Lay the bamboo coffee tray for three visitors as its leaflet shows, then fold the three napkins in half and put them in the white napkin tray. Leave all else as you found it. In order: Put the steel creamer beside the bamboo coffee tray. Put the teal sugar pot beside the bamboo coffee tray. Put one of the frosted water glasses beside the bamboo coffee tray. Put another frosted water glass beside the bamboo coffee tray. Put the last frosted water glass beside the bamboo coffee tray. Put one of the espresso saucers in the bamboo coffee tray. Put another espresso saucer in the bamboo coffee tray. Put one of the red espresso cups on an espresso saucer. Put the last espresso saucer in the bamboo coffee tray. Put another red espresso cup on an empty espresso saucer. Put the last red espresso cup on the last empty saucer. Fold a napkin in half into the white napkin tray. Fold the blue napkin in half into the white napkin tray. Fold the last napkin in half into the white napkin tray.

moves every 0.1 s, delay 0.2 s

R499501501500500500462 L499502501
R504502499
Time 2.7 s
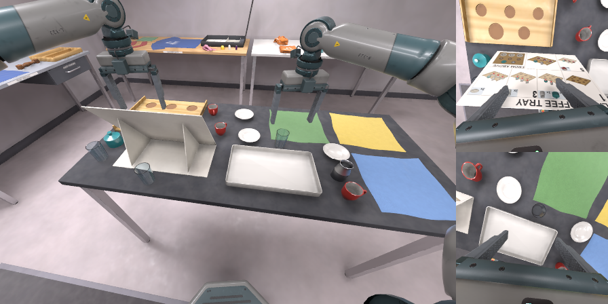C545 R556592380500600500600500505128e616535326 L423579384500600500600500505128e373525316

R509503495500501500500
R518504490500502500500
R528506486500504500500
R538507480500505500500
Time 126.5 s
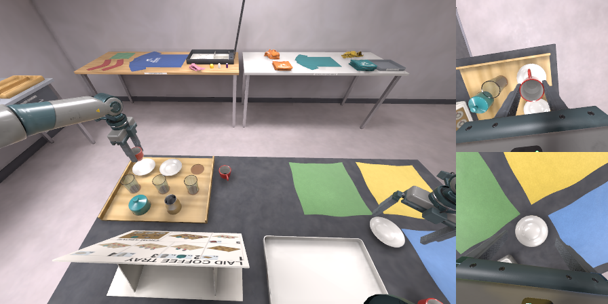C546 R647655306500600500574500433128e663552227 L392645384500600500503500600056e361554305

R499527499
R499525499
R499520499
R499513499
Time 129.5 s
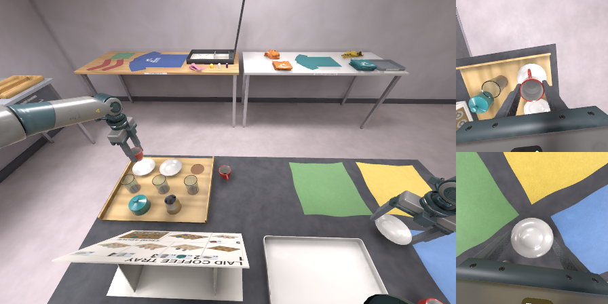C546 R646660306500600500574500433108e663552230 L392645384500600500503500600056e361554305

R452470526
R443483532500502500500
R438493534500502500500
R436497535500502500500
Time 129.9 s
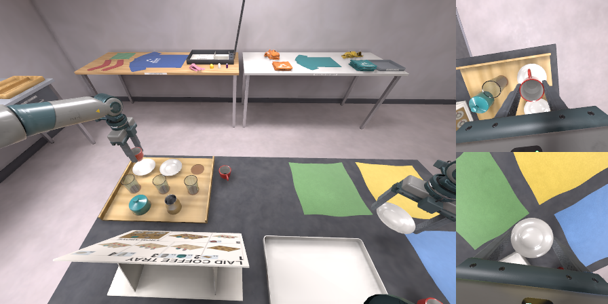C546 R638645311500600500574500433108e663553231 L392646384500600500503500600056e361554305

R435499535500502500500
R435500535500502500500
R435500535500502500500
R435499536500502500500e478511575
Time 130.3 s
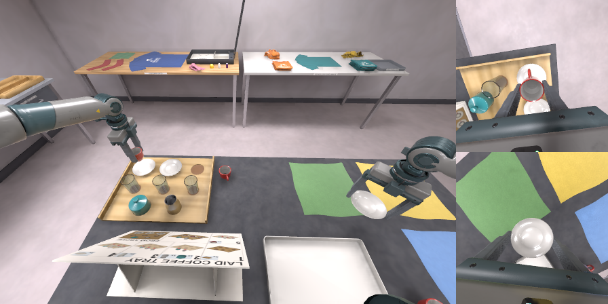C546 R620643322500600500572500431108e662556249 L392646384500600500503500600056e361554305

R435499536501502501500
R436499536501502501500
R436499535
R435499535500502500500
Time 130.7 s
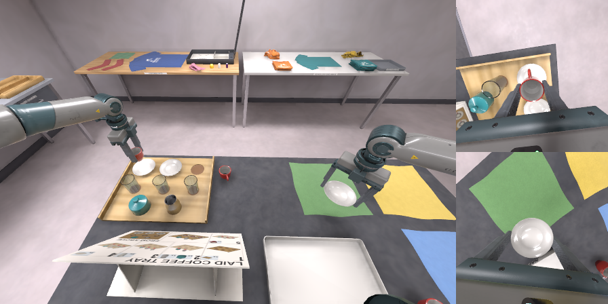C546 R600643333500600500571499429108e656560271 L392646384500600500503500600056e361554305

R435499535500502500500
R435499535500502500500e455508564
R435499535501502500500
R435499535501502500500
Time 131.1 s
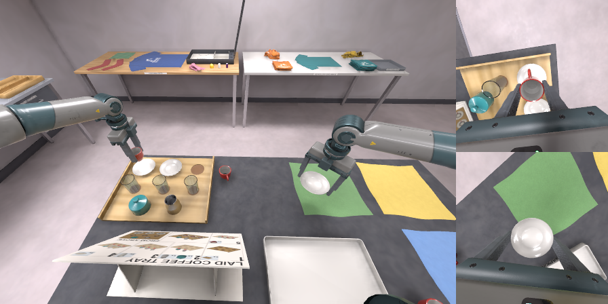C546 R581643345500600500569500428108e646563292 L392645384500600500503500600056e361554305

R435500535501502500500
R435499535
R435499534501502501500
R434499532501502501500
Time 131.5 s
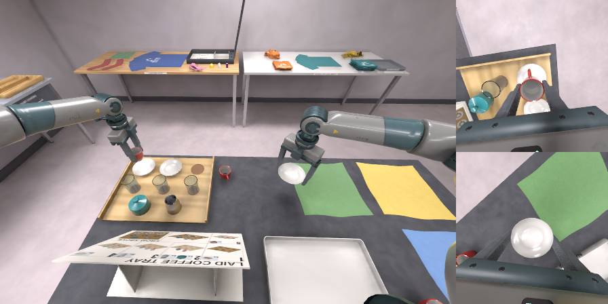C546 R561643356500600500568499426108e631564310 L392645384500600500503500600056e361554304

R433499530501502501500
R432500528501502500500e436506537
R431500526501502500500e434504534
R430500523501502500500
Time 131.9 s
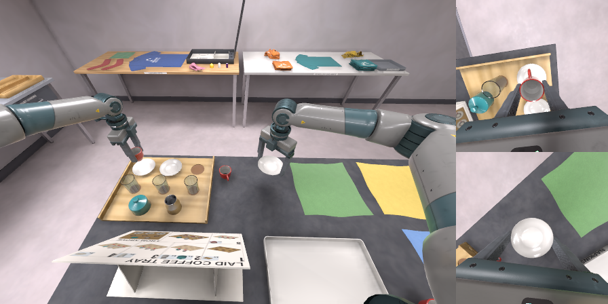C546 R541643367500600500566500425108e614566323 L392645384500600500503500600056e361554304

R429500520
R428500517501502500500
R427500513
R427500510
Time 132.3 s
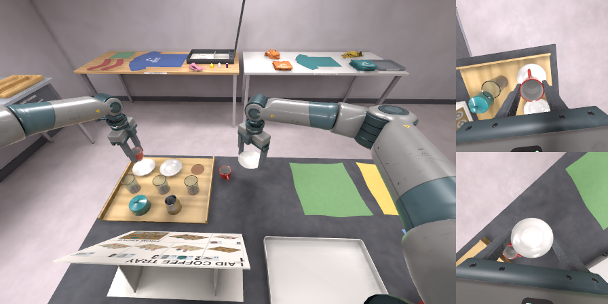C546 R520644375500600500565500424108e594567333 L392646383500600500503500600056e361554304

R427501507
R426501505501501501500
R426502503
R426502502
